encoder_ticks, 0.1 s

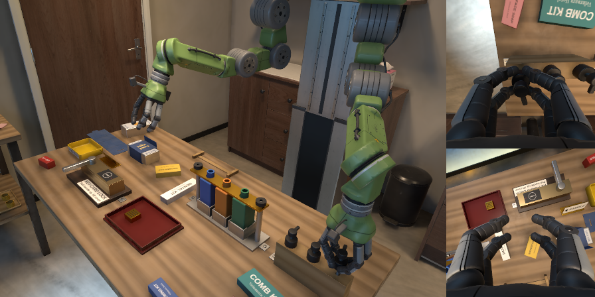R joints 8 -16 90 36 30 -98 126, 620 -273 1061, 46 -6 -88, -24 -97 -6, 37, tips 18 -26 146, 18 26 146, -18 26 146, -18 -26 146. L joints 26 21 64 2 32 -104 94, 564 428 940, 0 0 -100, -5 -100 0, 4, tips 19 9 146, 18 -10 146, -18 -9 145, -18 10 145. Torso joints 802. Base. Camera 1131 599 1496, -63 -62 -47, -71 71 3
2141,1867,3071,2456,2392,931,3486,37,18,-26,146,18,26,146,-18,26,146,-18,-26,146,2339,2283,2774,2066,2416,870,3118,4,19,9,146,18,-10,146,-18,-9,145,-18,10,145,802,0,0,2048

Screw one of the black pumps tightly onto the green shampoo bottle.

2141,1866,3071,2457,2392,931,3486,37,18,-26,146,18,27,146,-18,26,146,-18,-26,146,2337,2280,2850,2059,2462,777,3165,0,18,0,142,18,3,140,-18,3,140,-18,0,140,802,0,0,2048
